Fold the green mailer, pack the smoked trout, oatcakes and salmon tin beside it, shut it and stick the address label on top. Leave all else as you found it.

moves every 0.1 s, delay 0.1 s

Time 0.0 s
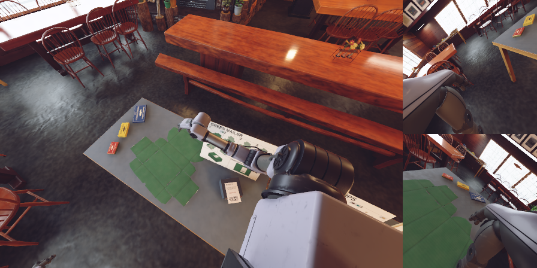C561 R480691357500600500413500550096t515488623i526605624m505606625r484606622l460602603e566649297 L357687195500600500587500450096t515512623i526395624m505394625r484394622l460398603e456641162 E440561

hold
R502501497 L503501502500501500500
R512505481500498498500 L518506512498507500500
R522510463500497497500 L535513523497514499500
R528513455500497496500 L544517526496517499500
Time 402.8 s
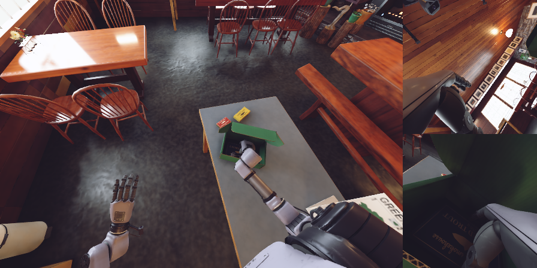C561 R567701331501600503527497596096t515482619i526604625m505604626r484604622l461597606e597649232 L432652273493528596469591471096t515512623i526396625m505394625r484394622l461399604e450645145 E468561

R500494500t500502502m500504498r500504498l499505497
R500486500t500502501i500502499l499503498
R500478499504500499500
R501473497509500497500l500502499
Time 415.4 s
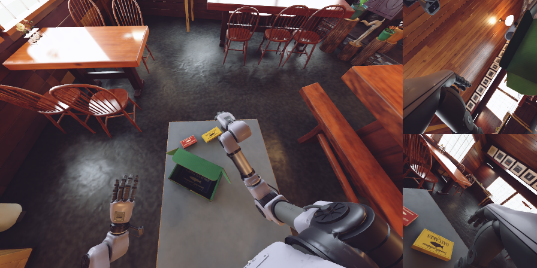C561 R531665355501597523460479589079t515502625i525595626m505597625r485596622l462594607e573653255 L432652273493528596469591471096t515512623i526396625m505394625r484394622l461399604e450645145 E468561

R485545513490490500500
R485543513490491501500
R486541512491491501500t500498500l500501500
R490526507495494500500
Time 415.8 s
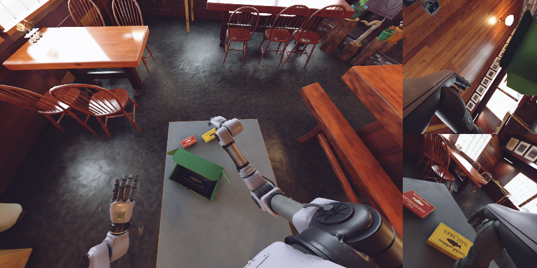C561 R524684360499600507448493585082t515499624i525596625m505596625r485596622l462593608e569651263 L432652273493528596469591471096t515512623i526396625m505394625r484394622l461399604e450645145 E468561

Rl500502499
R500501500500500500500
hold
R500499501
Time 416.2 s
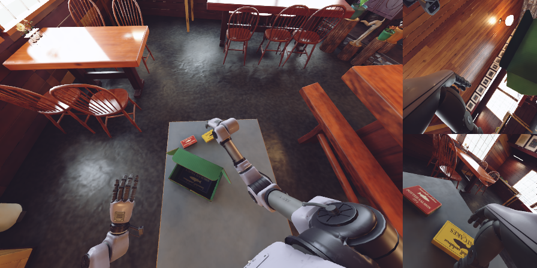C561 R522691361499600502444498583083t515498624i525596625m505596625r485596622l462593608e567650266 L432652273493528596469591471096t515512623i526396625m505394625r484394622l461399604e450645145 E468561

hold
hold
hold
R499500500
hold
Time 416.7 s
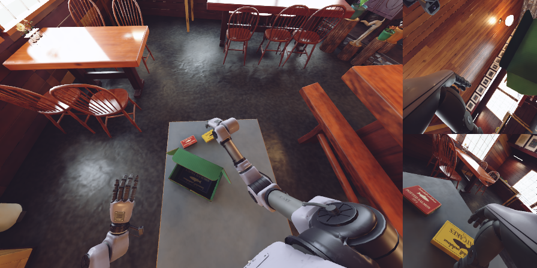C561 R522691362499600502444497583083t515498624i525596625m505596625r485596622l463591608e567650266 L432652273493528596469591471096t515512623i526396625m505394625r484394622l461399604e450645145 E468561

hold
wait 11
R500501500
R501507500
R501514500
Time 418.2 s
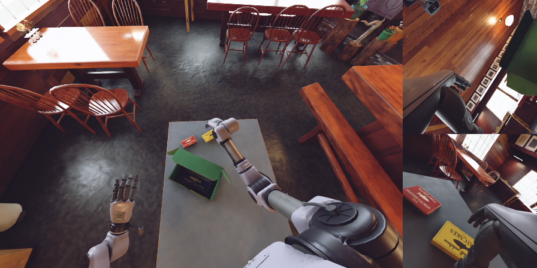C561 R522691362499600502444497583083t515498624i525596625m505596625r485596622l463591608e566650266 L432652273493528596469591471096t515512623i526396625m505394625r484394622l461399604e450645145 E468561

R501516500
R500515500
R500514500
R500513500
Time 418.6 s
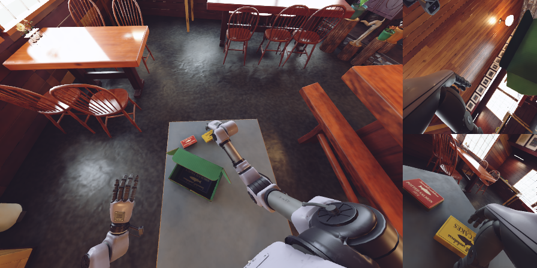C561 R522698362499600502444497583083t515498624i525596625m505596625r485596622l463591608e566650266 L432652273493528596469591471096t515512623i526396625m505394625r484394622l461399604e450645145 E468561

R500508500
hold
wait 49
Rt500503500i500496500m500497500r500497500l501496501
Rt500505500i499494500m500495500r500495500l501494501
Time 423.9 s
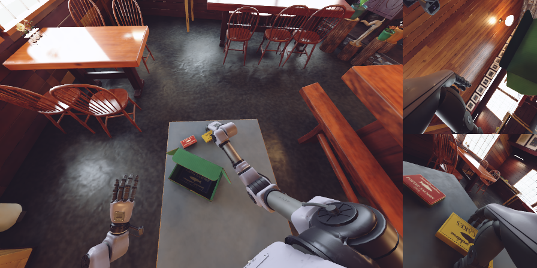C561 R522701362499600502444497583083t515498624i525596625m505596625r485596622l463591608e565650266 L432652273493528596469591471096t515512623i526396625m505394625r484394622l461399604e450645145 E468561

Ri499494500r500495500
Rt500505500i499494500m500495500r500495500l500498499
Rt500504500i499494500m500495500r500495500
Rt500504500i499494500m500495500r500495500
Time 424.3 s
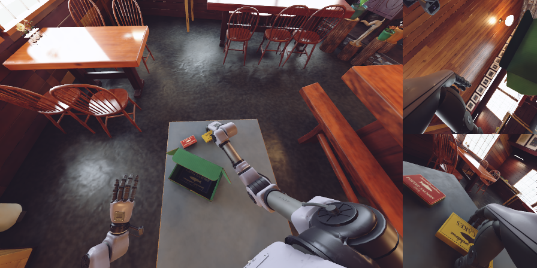C561 R522701362499600502444497583072t515503624i524589625m505591625r485590622l464583611e565650266 L432652273493528596469591471096t515512623i526396625m505394625r484394622l461399604e450645145 E468561

Rt500504500i499494500m500495500r500495500l500498499
Rt500504500i499494500m500495500r500495500l501495500
Rt500504500m500495500r500495500l501494500
Rt500504500i500495500m500495500r500495500l501494500
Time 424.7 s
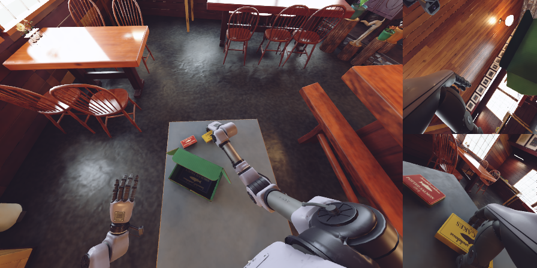C561 R522701362499600502444497583061t515508624i524582625m505584625r486584622l465581609e565650266 L432652273493528596469591471096t515512623i526396625m505394625r484394622l461399604e450645145 E468561

Rt500505500i500499500m500495500r500495500l501495500
Rt500499500m500495500r500495500l501495500
Rt500501500m500499500r500500501l500499500
Rt500514499i499493499m500497499r500499500
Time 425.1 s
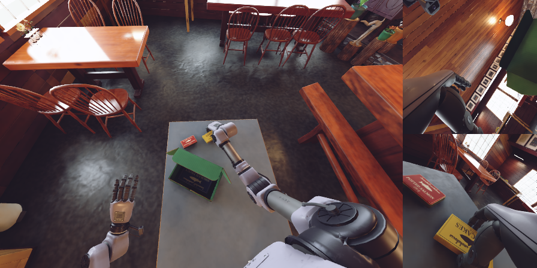C561 R522701362499600502444497583056t515509624i523580625m505579626r486579622l466574609e565650266 L432652273493528596469591471096t515512623i526396625m505394625r484394622l461399604e450645145 E468561

Rt502532495i499485498m500494499r500497499
Rt503545488i498478496m500489497r500494499
R500498500m500488497r500493499
R500493500t504543487i498475494m500485496l500498500
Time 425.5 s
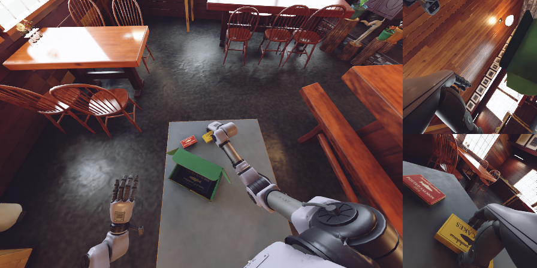C561 R522701362499600502444497583052t515512624i523579625m505579625r486579622l466574609e565650266 L432652273493528596469591471096t515512623i526396625m505394625r484394622l461399604e450645145 E468561

R500488501
R500482501
R502473499500501500500
R508461496502504501500
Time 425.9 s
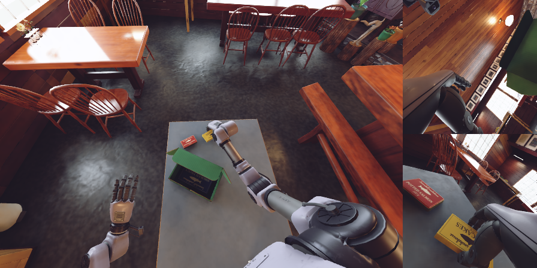C561 R522696362499600502444497583051t515513625i523579625m505579625r486579622l467573609e566650266 L432652273493528596469591471096t515512623i526396625m505394625r484394622l461399604e450645145 E468561

R512451494504506501500
R513449493504507501500
R513449494504507501500
R513447493504507501500
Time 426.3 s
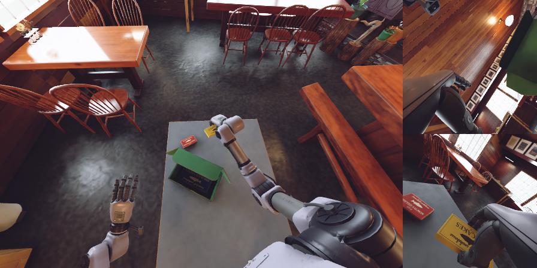C561 R526677360498600508451492587051t515513625i523579625m505579625r486579622l467573609e572650264 L432652273493528596469591471096t515512623i526396625m505394625r484394622l461399604e449645145 E468561

R513447493504507501500
R513447493504507501500
R513447494504508501500
R513448494503508501500
